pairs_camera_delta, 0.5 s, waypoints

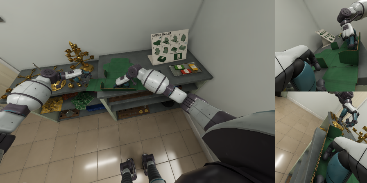R -139 -24 851, -2 53 85, -100 -3 -1, 31, tips 24 21 133, 25 91 135, 8 54 93. L -438 -106 820, 39 32 86, -69 73 4, 15, tips 24 -33 133, 26 -84 135, 9 -54 93. Base. Camera 693, 0 -56 -83

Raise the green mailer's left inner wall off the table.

R: position x=+1 y=+11 z=+15 rotation rx=-0.1 ry=+1.3 rz=-0.8 grip=+12 thumb thumb_x=+3 thumb_y=-6 thumb_z=+0 index index_x=-3 index_y=+14 index_z=+7 middle middle_x=+0 middle_y=+0 middle_z=+0 | L: position x=-31 y=+23 z=+41 rotation rx=+6.8 ry=+13.7 rz=-2.8 grip=+1 thumb thumb_x=+0 thumb_y=+0 thumb_z=+0 index index_x=+0 index_y=+1 index_z=+0 middle middle_x=+0 middle_y=+0 middle_z=+0 | base forward=+0 left=+0 turn_left=+0.0
